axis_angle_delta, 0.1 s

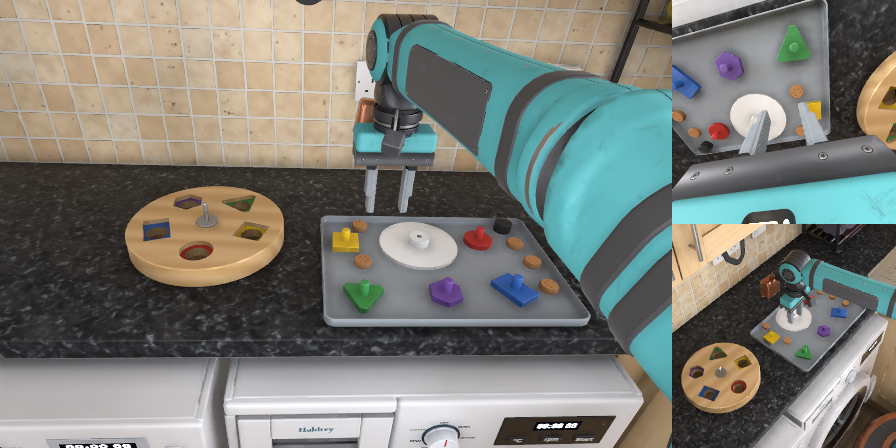R 632 68 134, -1 0 -100, 0 100 0, 40. Camera 49 201 476, 83 -8 -55, -7 -100 5

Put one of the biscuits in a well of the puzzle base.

position: 1.0 2.3 -5.3; rotation: 0.73 -0.66 -0.16 0.3
